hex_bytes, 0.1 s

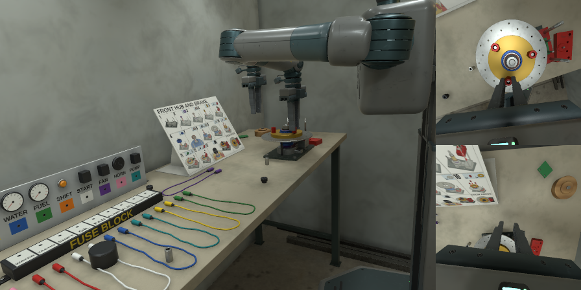R 165 211 1465, 0 100 0, 73 0 69, 28. L 297 264 1259, 0 100 0, 73 0 69, 18. Base. Camera 394, -2 24 97, 100 9 0

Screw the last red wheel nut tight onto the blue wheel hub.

800800800800800800C7680080080080A804A9AFFF800800800
